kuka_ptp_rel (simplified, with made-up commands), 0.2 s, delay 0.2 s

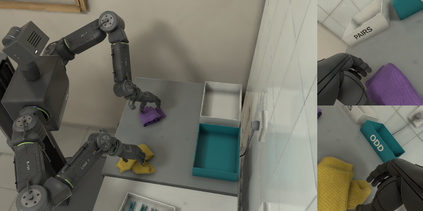R joints 91 76 -95 137 55 -64 60, 438 -229 79, 3 1 -100, 98 18 3, 44, tips 12 11 104, 18 67 105, 3 68 106, -10 68 102, -23 70 92. L joints 118 15 -128 114 68 -71 125, 497 54 56, 2 1 -100, -93 -37 -3, 67, tips 12 0 104, 18 -80 105, 3 -80 105, -11 -79 102, -23 -80 90. Torso joints 660. Base. Camera 617 -898 1160, -5 66 -75, 100 1 -6

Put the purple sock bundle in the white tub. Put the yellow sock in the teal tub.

R: PTP_REL {A1 -1.58, A2 -1.37, A3 -1.24, A4 -0.39, A5 -3.36, A6 0.53, A7 1.92}
R: GRIP(44.2)
L: PTP_REL {A1 -0.35, A2 -0.72, A3 -0.21, A4 0.52, A5 -0.53, A6 -0.93, A7 1.60}
L: GRIP(80.5)
L: SET_thumb({thumb_x 0.0, thumb_y 2.5, thumb_z 0.1})
L: SET_index({index_x 0.0, index_y -2.8, index_z 0.0})
L: SET_middle({middle_x 0.0, middle_y -3.1, middle_z 0.1})
L: SET_ring({ring_x 0.5, ring_y -2.8, ring_z 0.1})
L: SET_little({little_x 0.0, little_y -2.1, little_z -1.2})
